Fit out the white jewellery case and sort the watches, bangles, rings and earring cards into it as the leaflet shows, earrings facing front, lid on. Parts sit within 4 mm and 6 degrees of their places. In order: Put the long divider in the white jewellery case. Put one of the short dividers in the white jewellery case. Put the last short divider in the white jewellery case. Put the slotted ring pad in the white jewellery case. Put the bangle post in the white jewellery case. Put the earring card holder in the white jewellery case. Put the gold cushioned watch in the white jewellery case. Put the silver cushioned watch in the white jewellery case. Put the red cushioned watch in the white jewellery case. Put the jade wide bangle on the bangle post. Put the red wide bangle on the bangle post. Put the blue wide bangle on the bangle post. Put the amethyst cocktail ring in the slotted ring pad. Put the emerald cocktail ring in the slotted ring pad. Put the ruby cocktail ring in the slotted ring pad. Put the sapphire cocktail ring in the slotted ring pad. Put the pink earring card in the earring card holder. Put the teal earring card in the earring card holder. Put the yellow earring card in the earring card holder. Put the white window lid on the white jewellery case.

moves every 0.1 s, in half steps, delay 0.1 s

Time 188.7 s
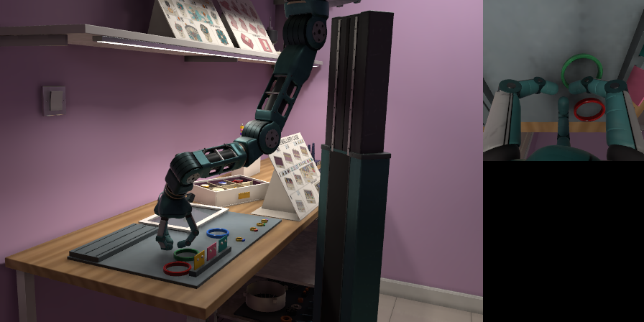C509 R452604555500600500558500418019t500482636i516509637m485509636e510531583

R499500502
hold
hold
hold
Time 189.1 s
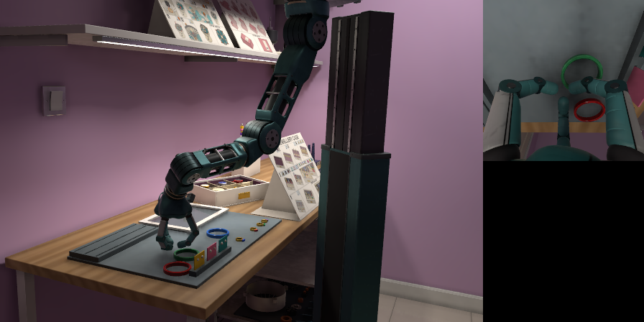C509 R452604555500600499558500418019t500482636i516509637m485509636e510531583

hold
R498512499
R498526499503500500500
R498530499
R498524499
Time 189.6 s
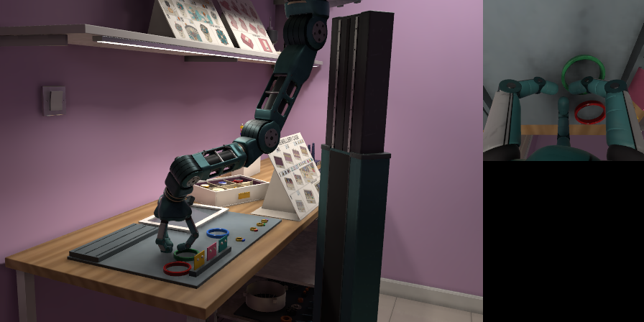C509 R452607555500600500558500418019t500482636i516509637m485509636e509530582

R500514500
hold
R500500500
hold
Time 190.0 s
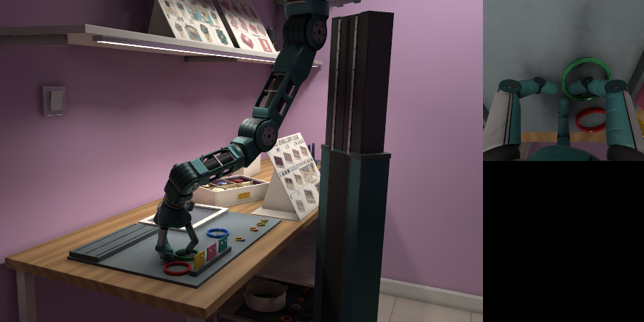C509 R452610555500600501558500418019t500482636i516509637m485509636e508529581

Rt500503500i497498500m502499500
Rt500505500i495497500m504498500
hold
Rt500504500i495497499m504498500
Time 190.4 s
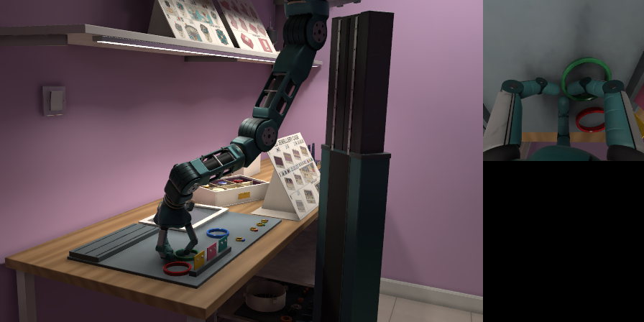C509 R452610555500600501558500418012t500486636i512507637m487507636e508529581

Rt500504500i495497499m504498500
Rt500504500m504498500
Rt500500499i498499499m501499499
Rt500501498i496498496m503498497
Rt500502497i494497495m505497495
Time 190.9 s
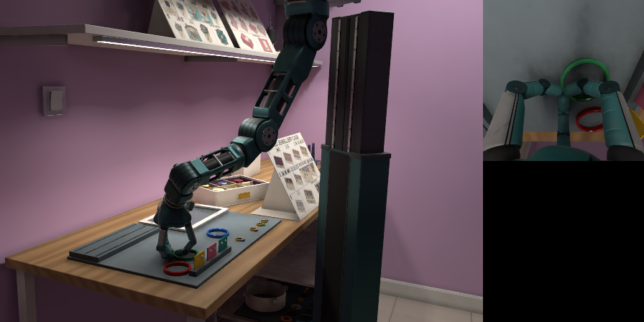C509 R452610555500600501558500418007t500488636i510506637m489506637e508529581

Ri495497496m504498497
Rt500501499i496498497m502499498
hold
hold
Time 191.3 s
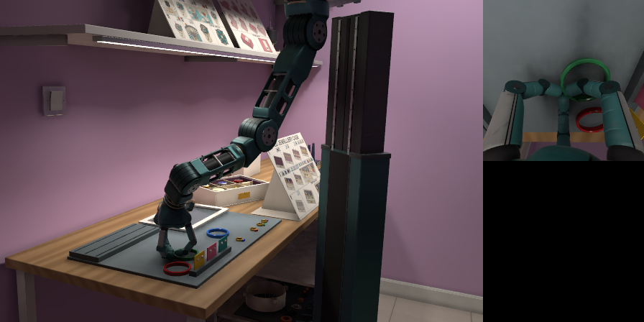C509 R452610555500600501558500418007t500488636i510506637m490506636e508529581

R500482500
R500460500
R500438500499504502500
R501422506499508502500
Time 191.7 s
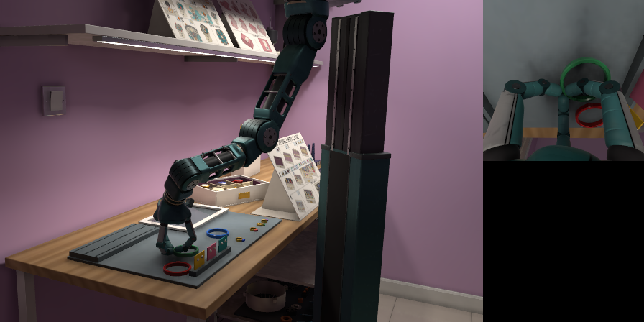C509 R451606555500600501558500418007t500488636i510506636m490506636e509530582

R501410521499512502500t500502499m503499498
R506410542502516501500i495497497m503498498
R509430570502518501500i494496496m504498497
R511456594502518501500i494496496
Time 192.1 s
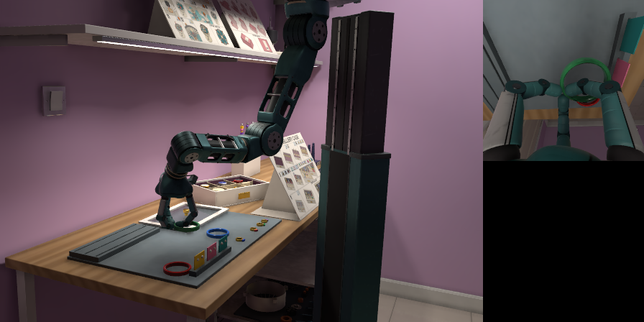C509 R452586561498600500550501413007t500488636i510506636m490506636e514534588

R513480608502518501500i494496496
R513492611500520503500i495496496
R515500612502520504500
R516500611502520504500
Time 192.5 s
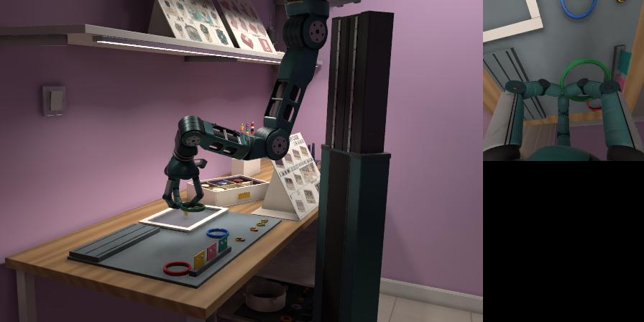C509 R455582583496600500537502407007t500488636i510506636m490506636e521538600

R516500611503522502500i494496496
R513500611503522502500i494496496m504498498
R513500611502522504500i494496496
R513500611504522505500i495496496
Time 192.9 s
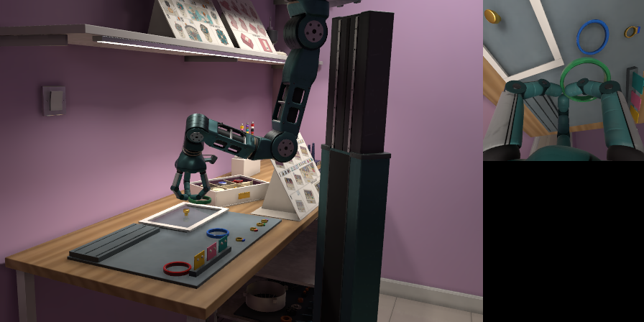C509 R458582606494600502522503403007t500488636i510506636m490506636e528540607

R513500611504524505500i494496496
R514500609505524504500
R514500609503522502500
R514500609503522502500
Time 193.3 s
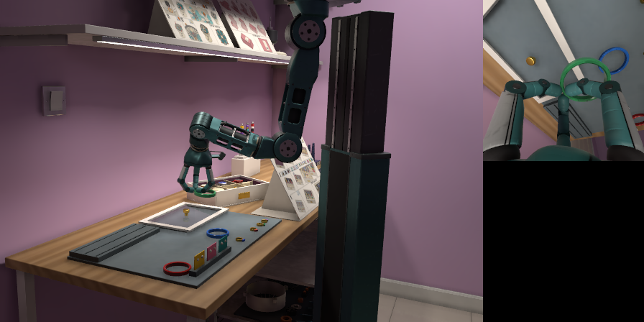C509 R461582627491600504507505400007t500488636i510506637m490506636e531541610

R512500610505522504500
R513500611505522504500
R513500611505522504500
R513498611505522504500
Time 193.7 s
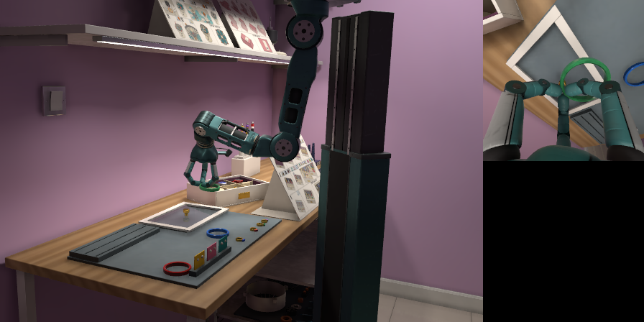C509 R464582653490599507489506401007t500488636i510506637m490506636e530541615

R512498610505522504500
R512498610504520501500i494496495
R510500611504520501500i495496495
R510500611506520502500i495496495
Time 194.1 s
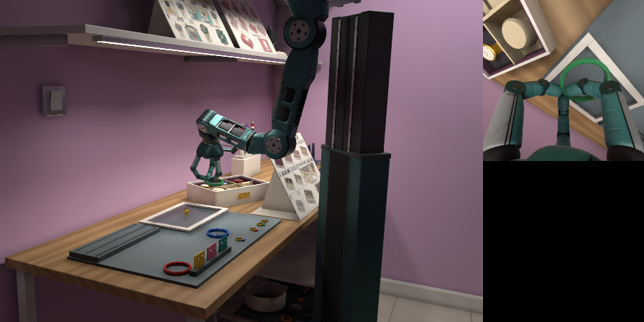C509 R467582676490599511474508404007t500488636i510506637m490506636e524539622

R512498610505518504500i495496496
R512498610503516502500i494496496
R509508593504514501500i494496496
R506520570504512501500i494495496
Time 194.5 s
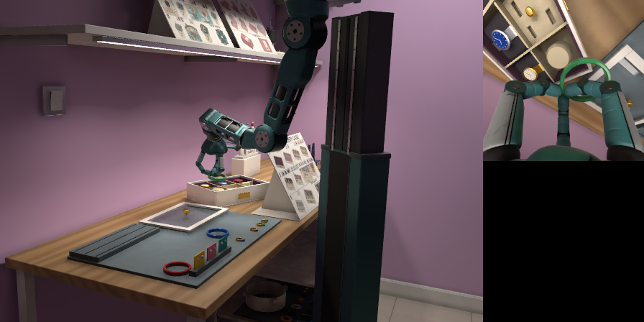C509 R470582699490598514462509408007t500489636i510506636m490506636e518535633

R504534541i494496496
R501540518502504501500i494496496
R500528503i495496496
Ri494496496m504499498
